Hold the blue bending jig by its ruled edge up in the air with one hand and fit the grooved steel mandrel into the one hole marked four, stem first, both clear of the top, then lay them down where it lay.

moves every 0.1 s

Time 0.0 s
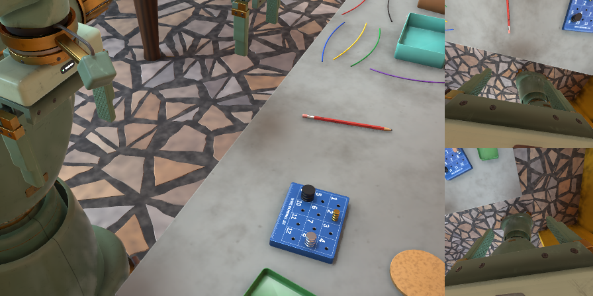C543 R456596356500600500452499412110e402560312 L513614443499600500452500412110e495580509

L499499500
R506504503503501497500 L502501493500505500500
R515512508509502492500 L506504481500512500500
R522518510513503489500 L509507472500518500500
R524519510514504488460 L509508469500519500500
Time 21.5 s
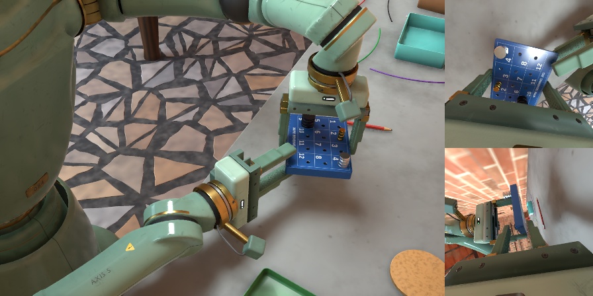C543 R524634390578500563500600500036e420646319 L536639399497600500401497512100e508604462

R472498479 L498500492500502499500
R473497477 L496508479500507499500
R474495474 L494517467500510499500
R476494472 L493524463500512499500
R477492472e474490480 L494527467500512499500
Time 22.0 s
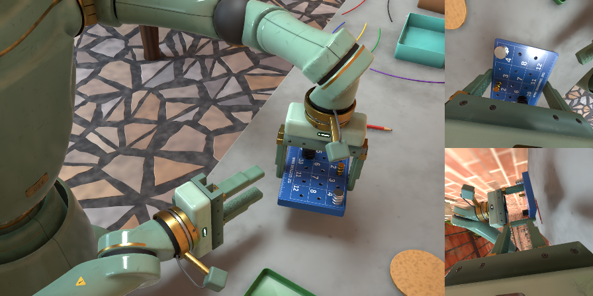C543 R511632376578500563500600500036e407643307 L534647385498600500404498526100e506609451

R478491472e473497485 L495529474500511499500
R483492479e478501491 L497526481500508499500
R491495490e490501496 L498521489500505499500
Re497501500 L499514495
L499510498
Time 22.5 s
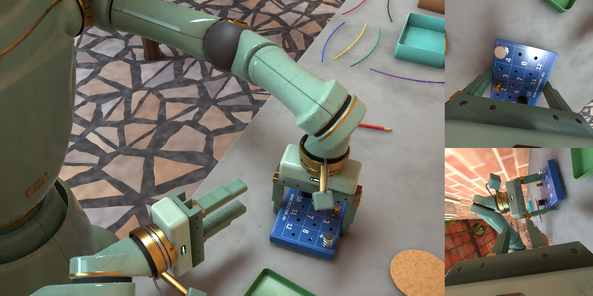C543 R506630369578500563500600501036e398642302 L533659378499600501407499536100e502617442

L499505498
L499503500
L499502500
hold
hold
L499501500500500500510
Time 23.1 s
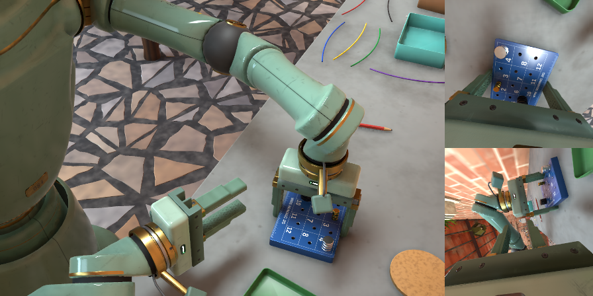C543 R506630369578500563500600501036e398642303 L533660378500600500407500536100e502618442

hold
hold
hold
L499497501
L499490501
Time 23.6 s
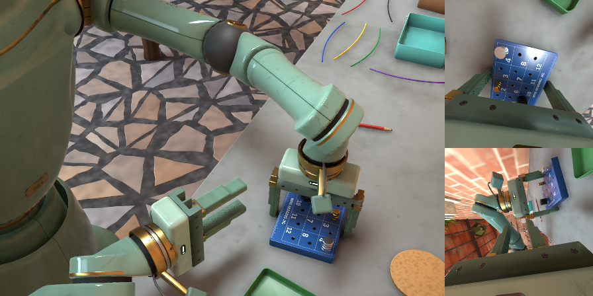C543 R506630369578500563500600501036e398642303 L533660378500600500407500536110e502618442

L500481501
L500473501
L495469504
L488469511
L482472517
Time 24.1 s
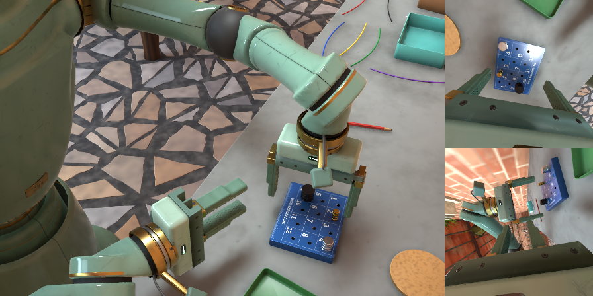C543 R506630369578499563500600501036e398642303 L531648380500600500407500536110e503611445

L479474520
L477476522
L475477523
L480483518
L489491510
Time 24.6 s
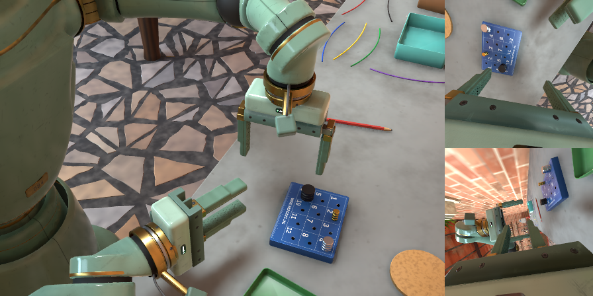C543 R506630369578500563500600501036e398642303 L520636390500600500407500536110e507603458

hold
hold
hold
hold
hold
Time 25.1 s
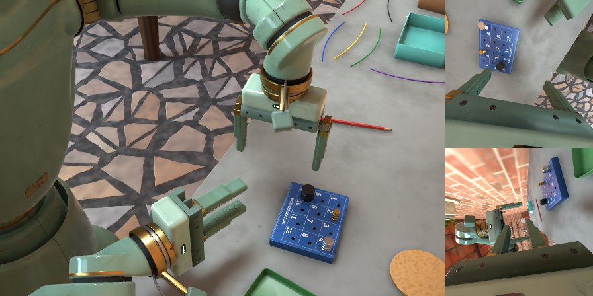C543 R506630369578500563500600501036e398642303 L519636391499600500407499536110e508602459

L500499500
hold
hold
hold
hold
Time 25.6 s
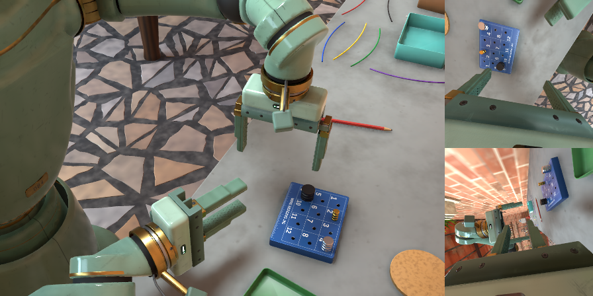C543 R506630369578500563500600501036e398642303 L520636391499600500407499536110e508602459

done
